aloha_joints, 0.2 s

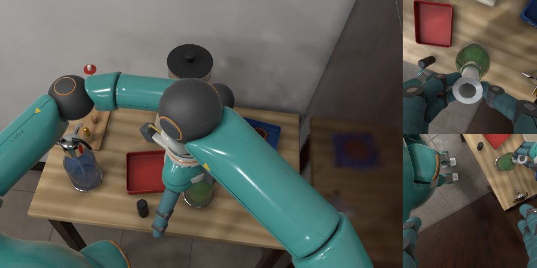R joints 142 65 -69 103 -41 110 -94, 288 -118 529, -1 -1 -100, 100 -6 -1, 126, tips 0 -75 146, 12 74 147, -12 74 147. L joints 108 24 -72 68 -83 98 19, 500 -32 242, -5 6 -100, 67 -74 -8, 19, tips 0 18 144, 12 -18 146, -12 -18 146. Torso joints 463. Base. Camera 62 -255 1142, 47 25 -85, 53 -85 4
[1.883, 0.427, -1.260, 1.191, -1.457, 1.708, 0.328, 0.15, 0.000, 0.018, 0.144, 0.012, -0.018, 0.146, -0.012, -0.018, 0.146, 2.477, 1.130, -1.210, 1.805, -0.711, 1.921, -1.644, 1.00, 0.000, -0.075, 0.146, 0.012, 0.074, 0.147, -0.012, 0.074, 0.147, 0.463, 0.000, 0.000, 0.000]

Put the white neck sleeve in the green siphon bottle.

[1.864, 0.421, -1.272, 1.196, -1.472, 1.687, 0.331, 0.04, 0.000, 0.008, 0.141, 0.012, -0.009, 0.144, -0.012, -0.009, 0.144, 2.477, 1.130, -1.210, 1.805, -0.711, 1.921, -1.644, 1.00, 0.000, -0.075, 0.146, 0.012, 0.074, 0.147, -0.012, 0.074, 0.147, 0.463, 0.000, 0.000, 0.000]
